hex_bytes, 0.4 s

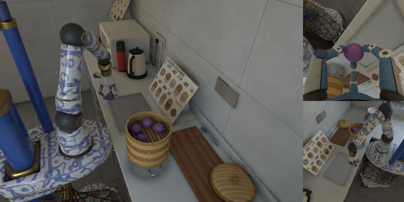R -230 779 1031, 4 100 -3, 84 -2 54, 47, tips 0 -31 146, 28 17 146, -27 16 146. Base. Camera 968, 2 62 79, 100 -3 0

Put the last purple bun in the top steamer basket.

3D083262380679A67DC5F8008008007FF7F47FF80C7F97F6800800800
